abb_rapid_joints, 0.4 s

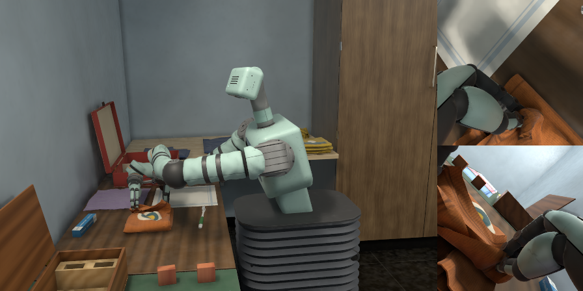R joints 57 28 -15 68 126 -93 -42, 595 -76 45, 0 51 -86, 0 86 51, 0, tips 10 32 104, 18 41 105, 4 44 107. L joints 96 16 -72 76 112 -99 20, 478 -86 44, 0 50 -87, 0 87 50, 0, tips 12 -31 105, 18 -42 105, 5 -41 105. Torso joints 147. Base. Camera 331 1393 625, -5 -97 -23, -100 6 -3
T_ROB_R: MoveAbsJ [56.8,27.6,-14.8,68.0,126.3,-93.4,-42.4], vmax, fine, tool0;
T_ROB_R: g_MoveTo 0.0;
T_ROB_R: Set_thumb [10.3,32.3,104.5];
T_ROB_R: Set_index [18.2,41.1,105.2];
T_ROB_R: Set_middle [3.8,44.4,106.8];
T_ROB_L: MoveAbsJ [96.4,15.5,-72.0,76.0,111.9,-98.7,19.9], vmax, fine, tool0;
T_ROB_L: g_MoveTo 0.0;
T_ROB_L: Set_thumb [12.2,-30.6,105.4];
T_ROB_L: Set_index [17.9,-41.7,105.4];
T_ROB_L: Set_middle [4.5,-41.3,104.8];
Set_torso [146.6];
Set_base [0.0,0.0,0.0];

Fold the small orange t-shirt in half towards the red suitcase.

T_ROB_R: MoveAbsJ [56.9,27.4,-14.8,67.7,126.1,-93.4,-42.7], vmax, fine, tool0;
T_ROB_R: Set_thumb [17.0,66.0,85.5];
T_ROB_R: Set_index [15.4,19.7,92.5];
T_ROB_R: Set_middle [4.3,29.5,98.3];
T_ROB_L: MoveAbsJ [96.2,15.4,-72.1,76.0,111.6,-98.5,19.9], vmax, fine, tool0;
T_ROB_L: Set_thumb [17.2,-67.5,85.5];
T_ROB_L: Set_index [14.8,-18.2,93.1];
T_ROB_L: Set_middle [4.1,-31.7,99.2];
Set_base [0.0,-0.1,0.0];
